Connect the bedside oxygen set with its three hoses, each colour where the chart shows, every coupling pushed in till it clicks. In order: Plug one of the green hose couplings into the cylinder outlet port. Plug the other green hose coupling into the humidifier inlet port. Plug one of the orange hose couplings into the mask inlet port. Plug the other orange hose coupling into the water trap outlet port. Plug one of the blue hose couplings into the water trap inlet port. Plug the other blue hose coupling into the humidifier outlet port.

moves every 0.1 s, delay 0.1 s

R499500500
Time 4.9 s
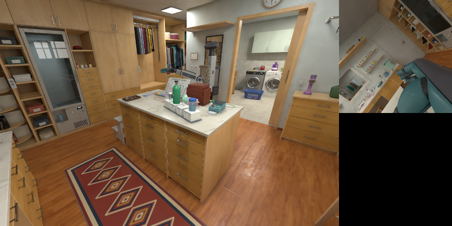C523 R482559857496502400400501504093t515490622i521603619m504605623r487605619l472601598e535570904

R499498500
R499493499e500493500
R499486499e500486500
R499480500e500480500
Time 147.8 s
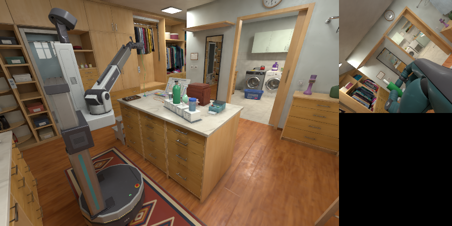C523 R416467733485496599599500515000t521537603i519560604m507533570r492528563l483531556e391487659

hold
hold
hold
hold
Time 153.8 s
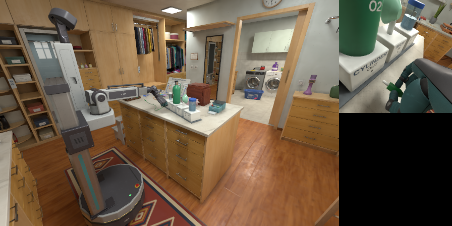C523 R490634605518596521568503427000t520538605i519559603m507533570r492528563l483531556e442586595

R503509494497501500500t500514488i502491495
R502505497r500500499
Rt500514489m500501501l500500501
hold
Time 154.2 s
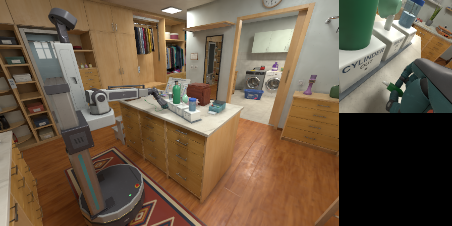C523 R491637603518597517567501426000t519538604i519560604m507532569r492528563l483531555e443588595

hold
hold
hold
R500502500
hold
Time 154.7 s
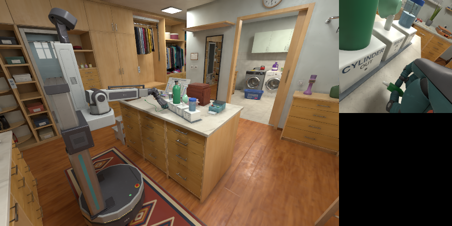C523 R491637603518597517567501426000t518537603i519561604m507533570r492528563l482531556e443588595

hold
hold
hold
hold
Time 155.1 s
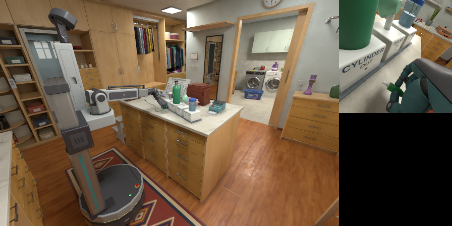C523 R491637603518597517567501426000t518537603i519561604m507533570r492528563l482531556e443588595

hold
hold
hold
R503504502500503500500
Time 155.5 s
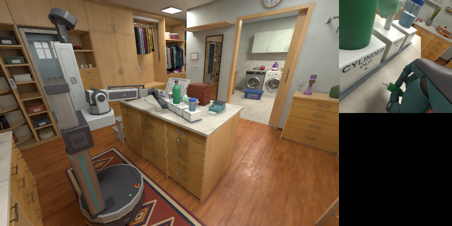C523 R491637603518597517567501426000t518537603i519561604m507533570r492528563l482531556e443588595

R506506504500508500500
R509508506499511501500
R511509506499512501500
R510508506499510501500t501516489i502486492l501500502
